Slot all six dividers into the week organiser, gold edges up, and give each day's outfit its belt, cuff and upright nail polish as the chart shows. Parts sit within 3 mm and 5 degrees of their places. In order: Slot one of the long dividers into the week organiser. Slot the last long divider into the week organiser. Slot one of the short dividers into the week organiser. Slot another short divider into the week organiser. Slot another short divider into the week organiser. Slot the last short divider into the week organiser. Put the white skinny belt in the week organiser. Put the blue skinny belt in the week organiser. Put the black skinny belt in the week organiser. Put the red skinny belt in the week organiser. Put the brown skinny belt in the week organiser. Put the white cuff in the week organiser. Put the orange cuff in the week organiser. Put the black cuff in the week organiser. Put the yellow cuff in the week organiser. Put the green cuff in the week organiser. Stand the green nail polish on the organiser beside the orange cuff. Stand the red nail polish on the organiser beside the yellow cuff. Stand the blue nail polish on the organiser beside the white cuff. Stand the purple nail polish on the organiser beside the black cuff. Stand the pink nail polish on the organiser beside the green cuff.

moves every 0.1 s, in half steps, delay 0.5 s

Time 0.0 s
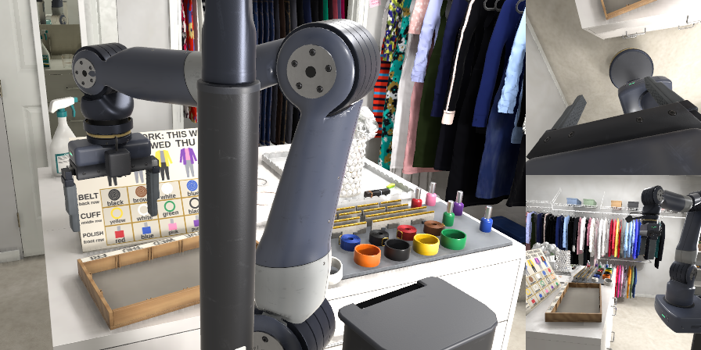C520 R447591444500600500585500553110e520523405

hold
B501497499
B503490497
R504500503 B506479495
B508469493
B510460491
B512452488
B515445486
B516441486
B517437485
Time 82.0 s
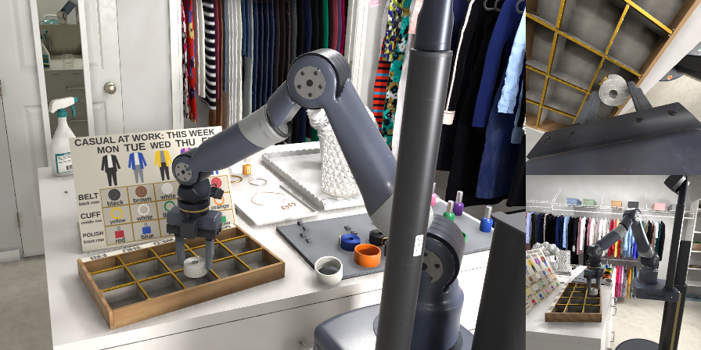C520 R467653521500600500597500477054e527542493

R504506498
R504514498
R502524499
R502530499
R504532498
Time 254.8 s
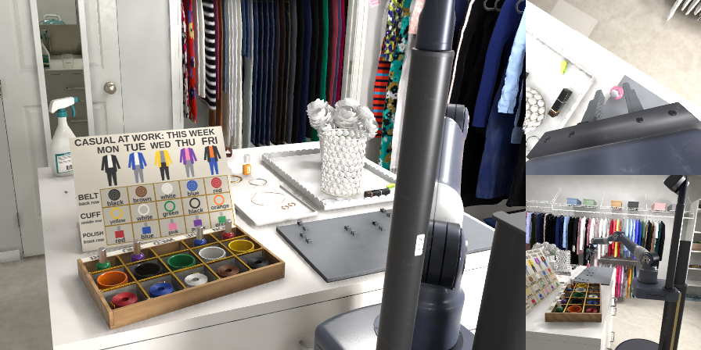C520 R637647654514589544595500469037e603577550

hold
R501496497500500500463
hold
hold
hold
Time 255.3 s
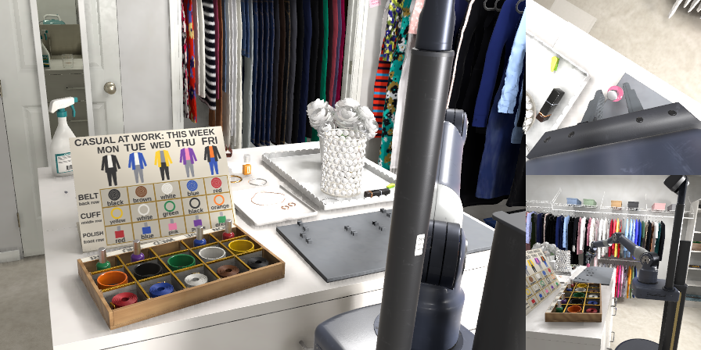C520 R637653654514589544595500469037e604579551

hold
hold
hold
hold
R499478498
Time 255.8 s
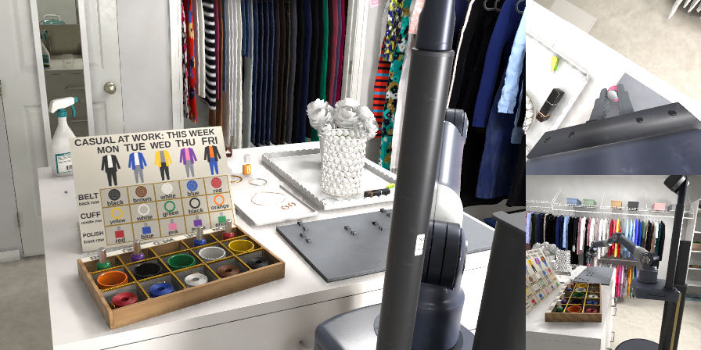C520 R637653654514589544595500469016e604579551

R498456496
R496430495500496500500
R489416494498492501500
R474418486496488500500
R455434475496486500500
R437452463496486500500
R421472458496484500500
R409486452496484500500
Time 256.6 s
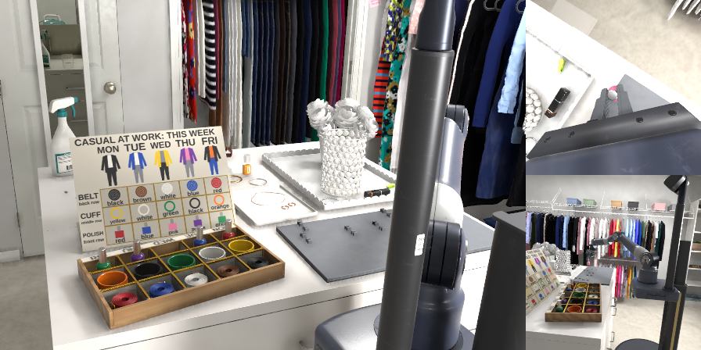C520 R636640653513589544596500472016e603574548

R405494447496484500500
R401498445496482500500
R402500446496482502500
R405498447496482502500
R403498448496482502500
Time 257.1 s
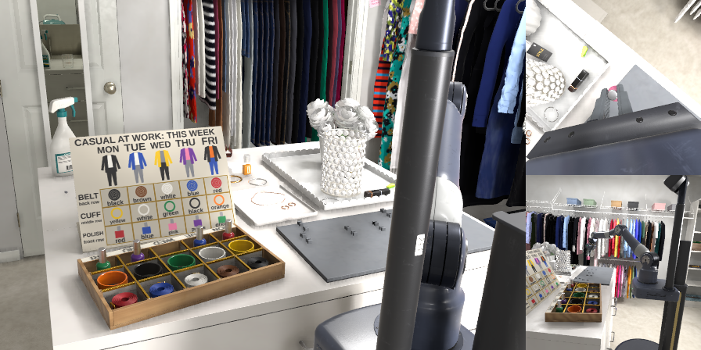C520 R618630644507591542599499486016e595557540

R403498448498482501500
R402500446498480501500
R402498446496480500500
R403498448496482502500
R403498448498482501500
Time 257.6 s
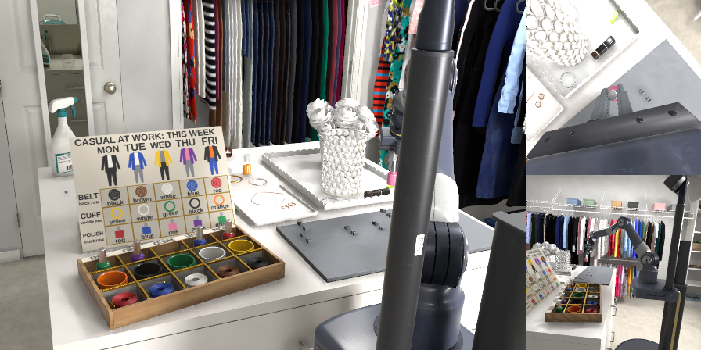C520 R594630631501592540600498501016e584545529

R404498446498482501500
R405498447498482501500
R403500448499482503500
R403500448499482503500
R405498447499482503500
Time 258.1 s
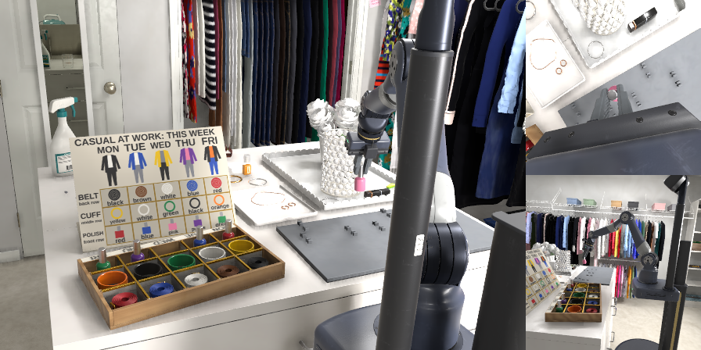C520 R564630616493593537598499520016e574537519

R405498447499482503500
R405500447499482503500
R406498449501482502500
R406498449501480502500
R403498448501480502500
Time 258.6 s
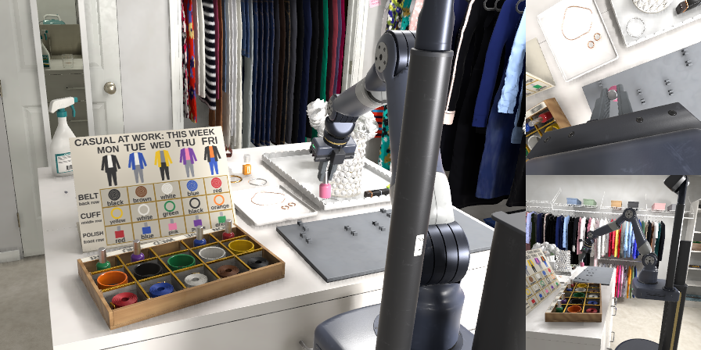C520 R538630602486593535593500536016e566534512

R403500448501482502500
R403500448501482502500
R405498447502482504500
R405498447502482504500
R405498447502482504500
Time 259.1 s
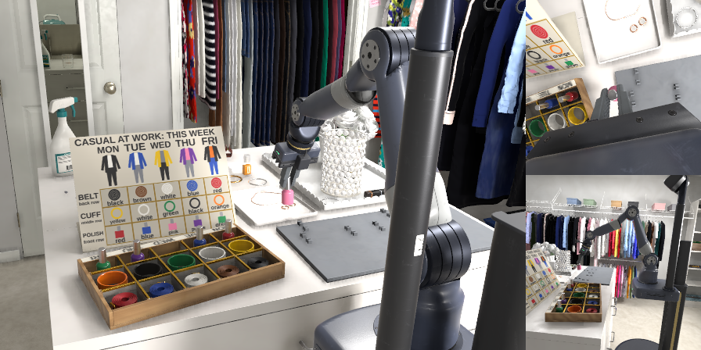C520 R514630589480592532586501551016e558533506

R406498449502482504500
R406498449502482504500
R405498447502482504500
R405500447504482503500
R409506452504482503500
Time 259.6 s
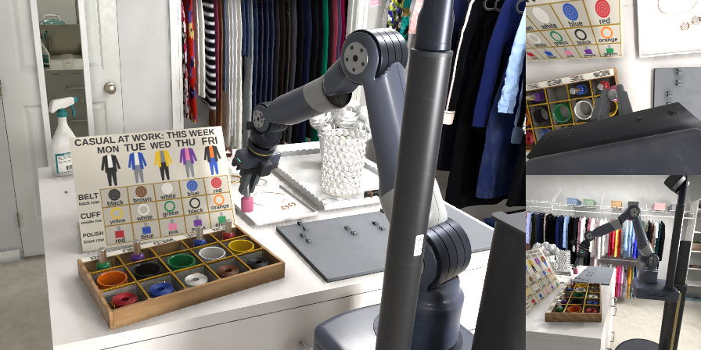C520 R487630575474592530576501564016e549534503

R417516455502482504500
R431534462502484504500
R452546472504488503500
R473548484504490503500
R489538492502492504500
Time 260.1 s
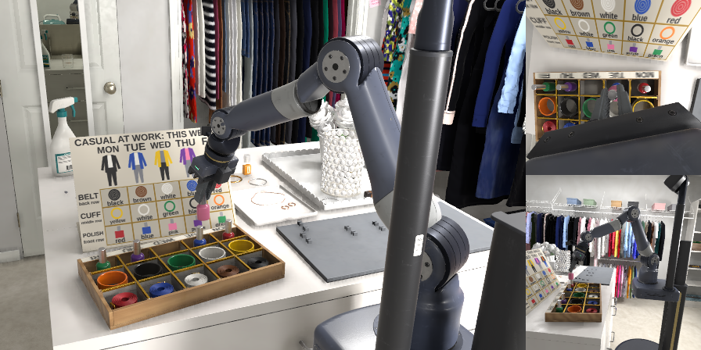C520 R458631560466590527563500577016e537538500

R501524497
hold
hold
hold
hold
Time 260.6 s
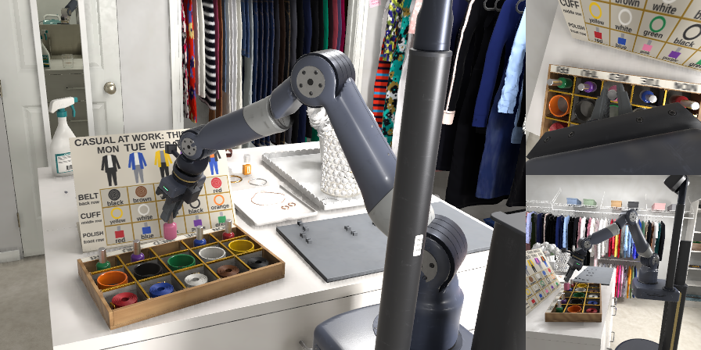C520 R446641554462589525555500584016e528544501

hold
hold
R504498500
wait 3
R502506499
R502518499
R504528498
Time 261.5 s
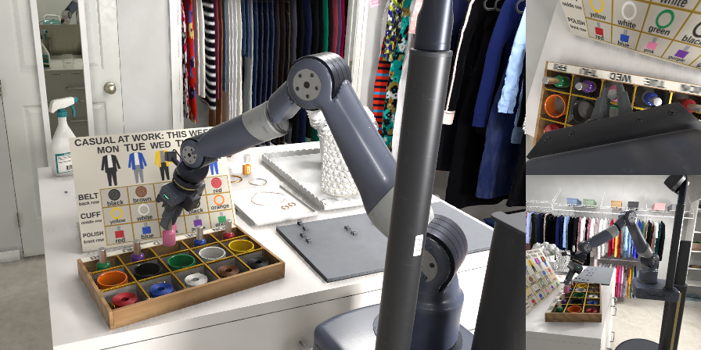C520 R446643554461589525554500584016e528545502

R504530498
R504530498
R502528499
R504522498
R504514498
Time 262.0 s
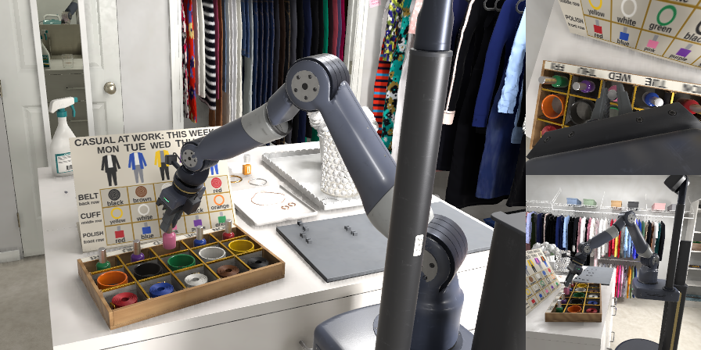C520 R446647554461589525554500584016e527546503

R502506499
R502502499
hold
hold
R502498499500500500518
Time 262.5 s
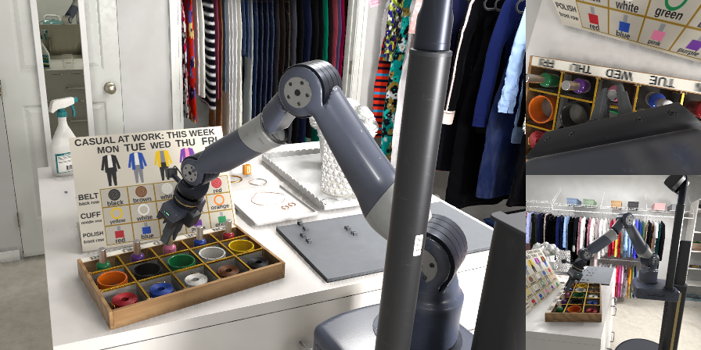C520 R446654553461589525554500584016e524549504

hold
hold
R504498500
hold
hold
hold
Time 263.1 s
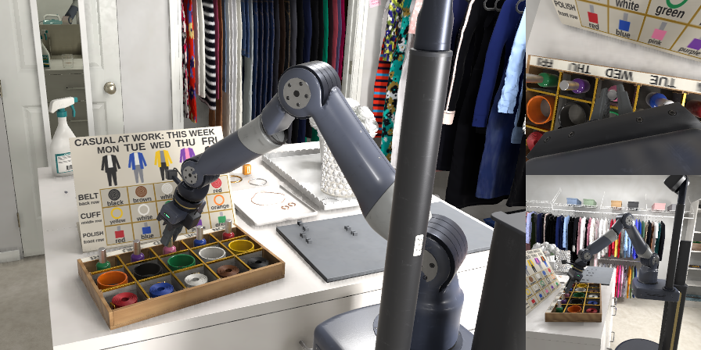C520 R446655553461589525554500584024e524549504

hold
R502478499
R502454499
R504426498498500496500
R504410498496500491500
R508404494489500481500
R514406487483500473507
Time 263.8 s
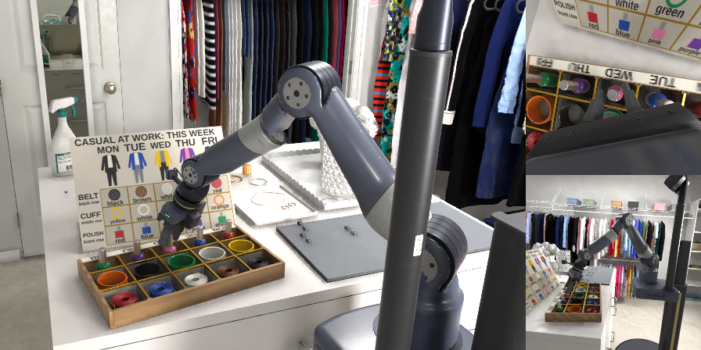C520 R446654553461589525554500584034e524549504

R522410476480500472500
R530426464480500472525
R538452449483500473500
R544480438484500475520
R539502446485500478500
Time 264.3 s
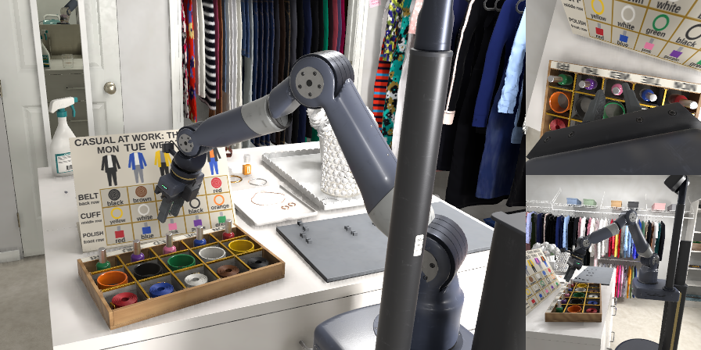C520 R447630552473595518554500584036e529543500

R529516462490500483500
R515514480
R507504492
hold
hold
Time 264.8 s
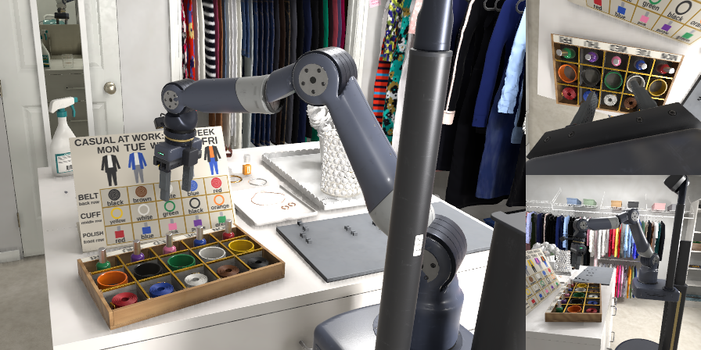C520 R456620539496600503553500585069e530542497

hold
hold
hold
hold
hold
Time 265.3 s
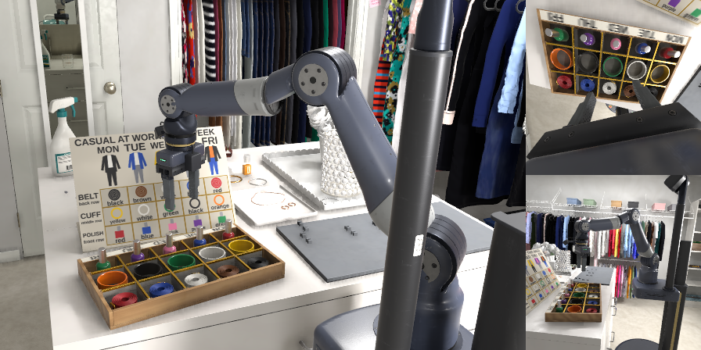C520 R458622537500600501553500585069e529542497

hold
hold
hold
hold
hold
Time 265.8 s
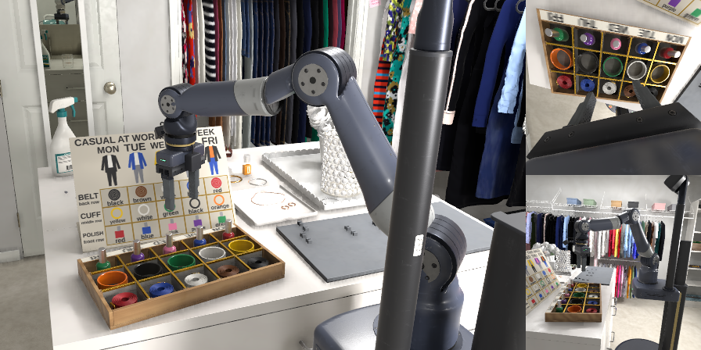C520 R458622537500600500553500585069e529542497

hold
hold
hold
hold
hold
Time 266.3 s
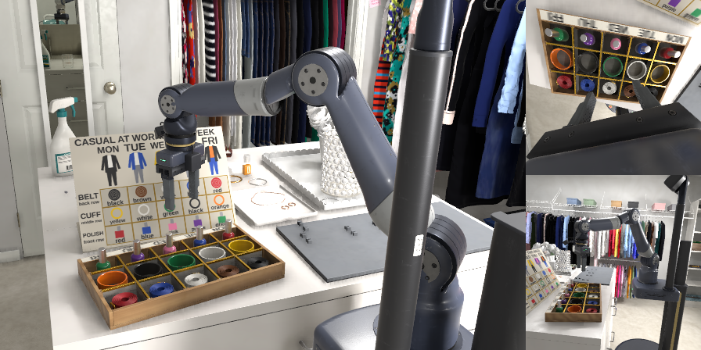C520 R458622537500600500553500585069e529542497

done
